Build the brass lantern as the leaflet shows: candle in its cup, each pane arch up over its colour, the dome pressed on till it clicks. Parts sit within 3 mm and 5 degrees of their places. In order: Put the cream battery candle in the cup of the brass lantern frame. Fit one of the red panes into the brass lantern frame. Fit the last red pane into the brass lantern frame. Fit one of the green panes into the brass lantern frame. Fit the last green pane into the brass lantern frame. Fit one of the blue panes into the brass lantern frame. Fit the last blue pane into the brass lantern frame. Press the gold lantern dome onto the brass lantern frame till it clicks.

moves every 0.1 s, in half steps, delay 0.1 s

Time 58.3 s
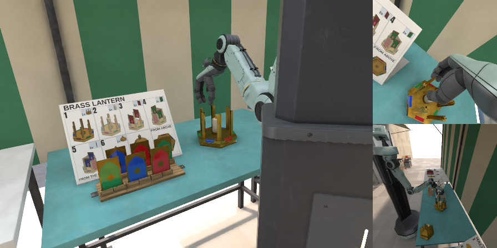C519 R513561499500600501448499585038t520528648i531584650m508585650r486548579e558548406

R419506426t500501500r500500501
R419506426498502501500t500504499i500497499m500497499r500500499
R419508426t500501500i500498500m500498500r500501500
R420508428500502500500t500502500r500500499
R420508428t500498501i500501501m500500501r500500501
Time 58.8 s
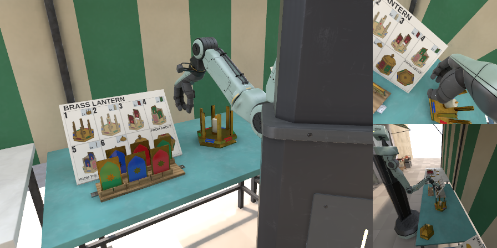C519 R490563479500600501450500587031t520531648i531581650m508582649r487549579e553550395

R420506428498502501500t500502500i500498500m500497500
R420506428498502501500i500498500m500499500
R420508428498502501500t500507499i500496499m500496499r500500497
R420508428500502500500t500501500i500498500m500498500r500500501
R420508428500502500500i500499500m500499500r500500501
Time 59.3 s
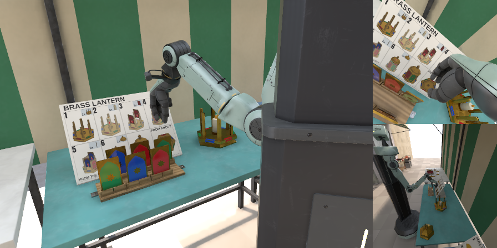C519 R468565459501600501452500588024t520535648i531578649m508579649r486548578e546550389

R421514429498502501500t500503500i500498500m500498500r500501500
R428520435499502503500t500501500m500498500r500500501
R450528454t500499500i500501500m501500500r500500501
R473532476t500503500i500498500m500498500r500500499
R491522491498500501500t500501501r500499500
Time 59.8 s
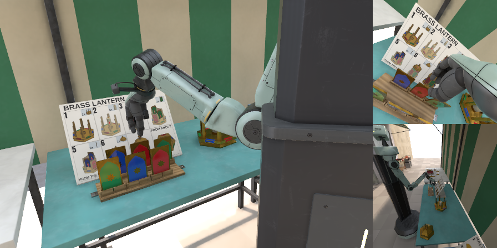C519 R451571444500600501453500589024t520535648i531578650m508577649r486549580e540549385

Rt500503500i500499500r500500499
Rt499499500r500500501
Ri500500501
Rt500499500i500499500
Ri500499500
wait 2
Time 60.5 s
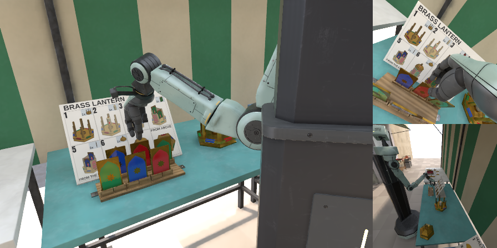C519 R451572444500600500453500589020t520536648i531575650m508575649r486549580e541549385

R502522504t500502500i500498500m500498500
R504546507i500499500m500499500r500500499
R503550505t500500501r500499500
R504540503t500503500i500498500m500498500
R503522501t500503499m500499500r501500500
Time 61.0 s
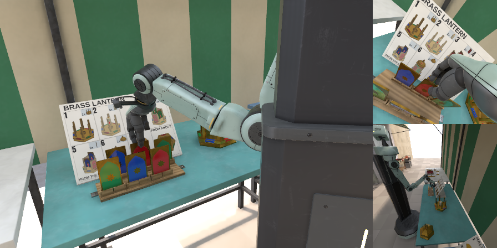C519 R452582445500600500453500589018t520538649i531574650m508574649r486548580e544550384

Rt500502500i500499500m500500501r500501500
Rt500501500m500501500
Rt500504499i500498499m500498499r500500498
Rt500501500i500497500m500497500r500499500
Rt500504500i500496500m500496500r500500501
Rm500497501r500500501
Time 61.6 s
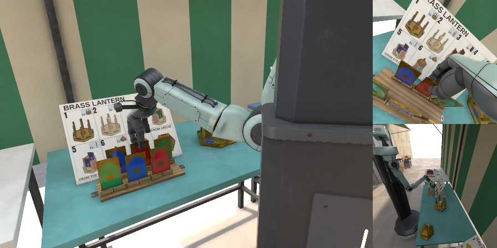C519 R452582445500600500453500589010t520542648i531571650m508571649r487548579e544550384

Ri500496500m500496500
Rt499503500i500496500m500496500
Rt499503500i500496500m500495500
Rt500504500i500495500m500495500
Rt500500499i500499500m501500500
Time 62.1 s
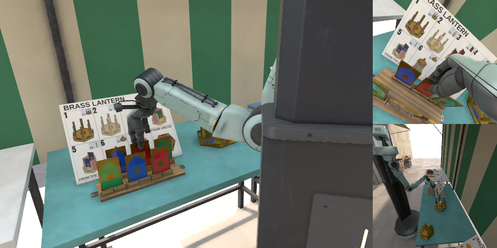C519 R452582445500600500453500589002t519545649i531566650m508566650r487548580e544550384

Rt501505498i499498499m500499498r500500499
Rt501510497i499497498m500497498r500500496
Rt501512496i499496498m499495497
Rr500500496
R500494500t501510497i499495498r500500497
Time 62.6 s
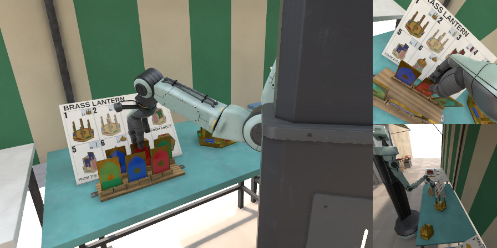C519 R452583445500600500453500589000t520547648i531565650m508566649r487548576e544550384

R500472500m500495498r500500497
R498446501r500500497
R500422500502500499500r500501497
R500404500
R499398498501498497500r500501497
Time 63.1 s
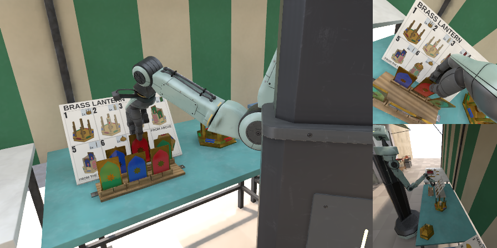C519 R452569445500600501453499589000t520547648i531565650m508565649r487549571e539549386

R500396500501496497500
R508398507503496496500
R522404515r500501498
R545420528502498495500
R566440542502498495500
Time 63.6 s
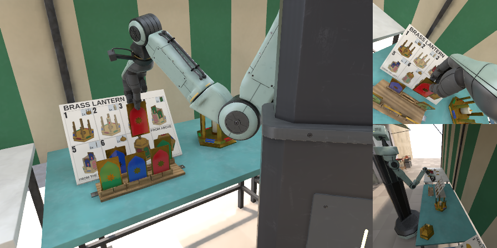C519 R455542447501600503451498587000t520547648i531565650m508565650r487550568e529543393

R580462550501498497500
R586478553501496497500
R587490555503498496500
R587498555503498496500
R587500555
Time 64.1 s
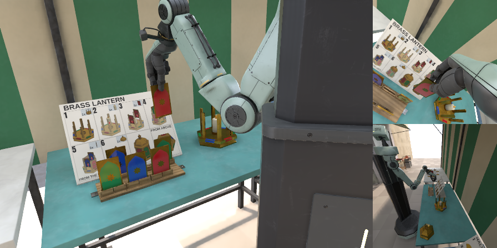C519 R478534462504600505449497586000t520547648i531565650m508565650r487551567e537545401

R587498555504498498500
R587498555
R587498555503498496500
R587498555
R586498553504498498500
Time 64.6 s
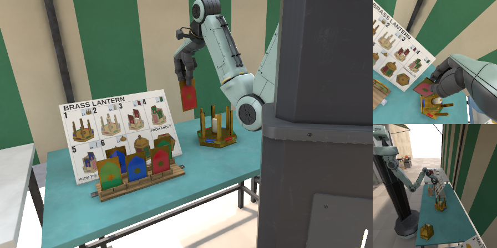C519 R503534477505600507447497585000t520547648i531565650m508565650r487551567e549546407

R586498553504498498500
R587498555
R587502555503500496500
R583508553
R569522542504498498500
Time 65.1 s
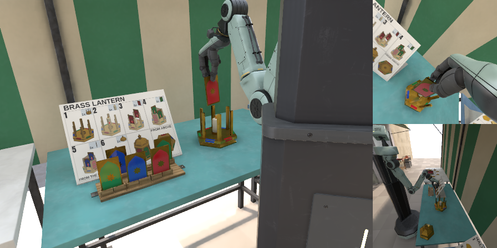C519 R527534492507599509446496584000t520547648i531565650m508565650r487551567e559545414

R550534530
R526542513
R506540503
R499524498
R497506499
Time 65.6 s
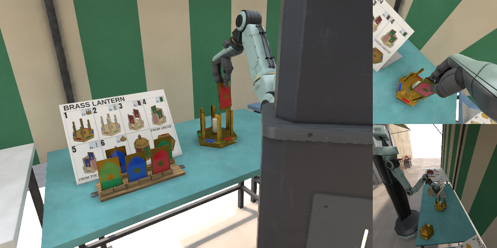C519 R536543498507599510445495583000t520547648i531565650m508565649r487551567e564547409

R500500500
hold
hold
hold
R499500503
R498504505501502497500
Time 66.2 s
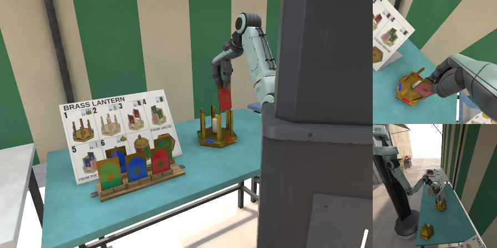C519 R536544498507599511445495583000t520547648i531565650m508565649r487551567e563547409

R499506507
R498506505
R499504503
R500506500
R502508499
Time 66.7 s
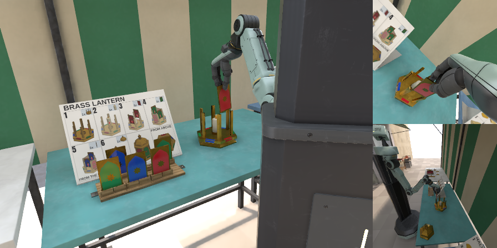C519 R536545500508599511446495584000t520547648i531565650m508565650r487551567e563547408

R498508496
R494506497
R496506497
R500508500501500502500
R504508503499500503500
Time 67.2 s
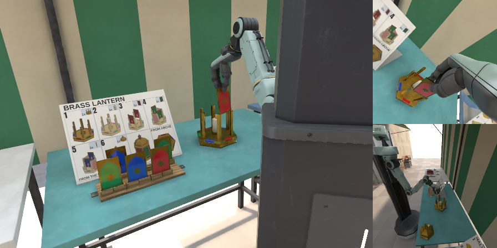C519 R535547499508599511445495584000t520547648i531565650m508565649r487551567e563548406

R506508503497500504500
R509508504497500506500
R506506503
hold
hold
